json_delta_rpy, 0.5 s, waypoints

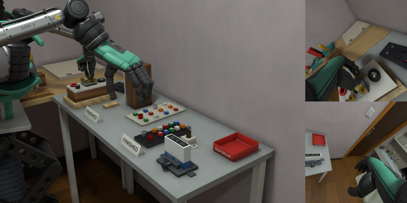R 261 -479 343, 1 -1 -100, 77 -63 1, 60, tips 15 9 124, 21 84 125, 4 84 125, -12 85 122, -27 87 109. L 440 387 115, 0 -1 -100, 5 -100 1, 8, tips 15 -34 124, 24 -57 125, 6 -58 125, -10 -40 62, -21 -40 55. Base. Camera -43 -1186 645, 43 82 -39, 88 -47 -3

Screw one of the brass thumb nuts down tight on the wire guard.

{"right": {"position": {"x": -0.2, "y": 0.2, "z": 0.1}, "grip": 0.63, "thumb": {"thumb_x": 0.0, "thumb_y": -0.6, "thumb_z": 0.2}, "index": {"index_x": 0.0, "index_y": 0.4, "index_z": 0.1}, "middle": {"middle_x": 0.0, "middle_y": 0.2, "middle_z": 0.0}, "ring": {"ring_x": 0.0, "ring_y": -0.2, "ring_z": 0.0}, "little": {"little_x": 0.0, "little_y": 0.1, "little_z": 0.0}}, "left": {"position": {"x": -0.3, "y": 0.9, "z": 0.7}, "rotation": {"roll": 0.0, "pitch": 0.0, "yaw": -11.0}, "grip": 0.00, "thumb": {"thumb_x": 1.2, "thumb_y": -15.5, "thumb_z": -5.3}, "index": {"index_x": -1.5, "index_y": 7.2, "index_z": -2.5}, "middle": {"middle_x": -0.2, "middle_y": 7.4, "middle_z": -3.0}, "ring": {"ring_x": 0.1, "ring_y": -1.0, "ring_z": -5.0}, "little": {"little_x": -0.1, "little_y": -0.4, "little_z": -3.4}}}
